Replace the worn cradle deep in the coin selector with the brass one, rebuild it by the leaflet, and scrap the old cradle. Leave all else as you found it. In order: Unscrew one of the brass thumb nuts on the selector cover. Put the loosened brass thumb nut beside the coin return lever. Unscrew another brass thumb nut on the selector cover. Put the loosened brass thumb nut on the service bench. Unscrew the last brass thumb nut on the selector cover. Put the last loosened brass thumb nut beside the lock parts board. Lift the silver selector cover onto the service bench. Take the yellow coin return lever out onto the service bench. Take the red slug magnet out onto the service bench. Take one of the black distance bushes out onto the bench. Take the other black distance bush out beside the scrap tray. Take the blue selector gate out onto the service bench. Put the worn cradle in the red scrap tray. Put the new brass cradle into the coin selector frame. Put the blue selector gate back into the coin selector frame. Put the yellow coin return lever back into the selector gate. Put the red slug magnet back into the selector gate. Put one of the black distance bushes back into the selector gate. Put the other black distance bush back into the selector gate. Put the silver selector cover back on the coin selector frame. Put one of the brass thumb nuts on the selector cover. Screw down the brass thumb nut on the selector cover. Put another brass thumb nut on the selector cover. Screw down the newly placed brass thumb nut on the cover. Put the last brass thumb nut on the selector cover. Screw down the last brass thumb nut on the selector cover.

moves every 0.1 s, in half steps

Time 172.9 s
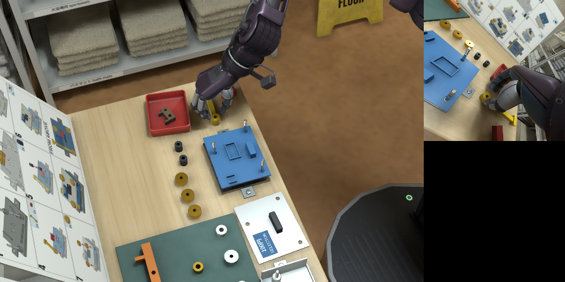C554 R493763460500600500404500473021t513522604i520556605m506557606r492534555l482533550e540701527

R503516497500502500500t500495500i500506500m500505499
R503532497500504500500
R503532497m500504500
R501520499
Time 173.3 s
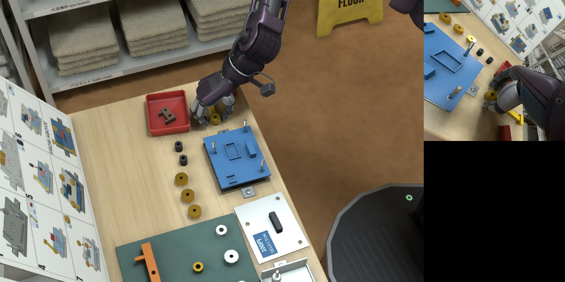C554 R493768460500600500403500474031t513517604i520561605m506561605r492534555l482533550e539703527

R501508499
hold
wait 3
Rt500505500i500496500m500495500
hold
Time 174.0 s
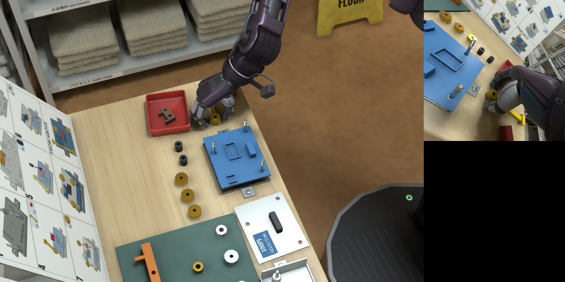C554 R493769460500600500403500474030t513518604i520561605m506561605r492534555l482533550e538704526

Rt500505500i500496500m500495500
Rt500504500i500496500m500495500
Rt500504500i500496500m500495500
Ri500496500m500495500
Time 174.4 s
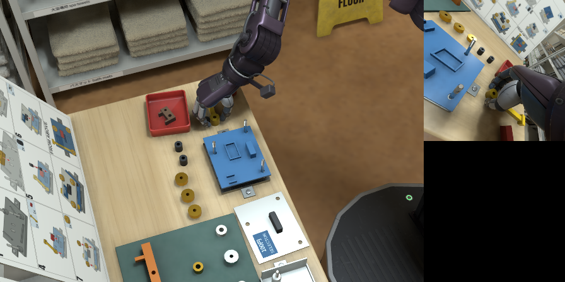C554 R493769460500600500403500474018t513524604i520555605m506554605r492534555l482533550e538704526

Rt500504500i500496500m500495500
Rt500499500i500496500m500499500
Ri500496500m500500499
Ri499495500
